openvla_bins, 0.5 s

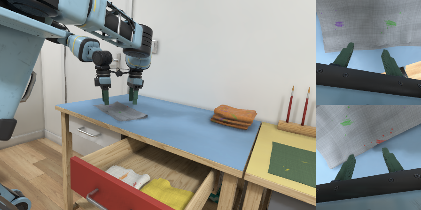R -132 -23 999, -12 97 21, -40 -24 88, 62. L -261 -21 949, 0 96 28, 38 26 -89, 64. Base. Camera 1058, 9 -97 -23

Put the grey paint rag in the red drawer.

125 131 135 133 81 118 154 136 137 114 134 79 111 149 128 128 128
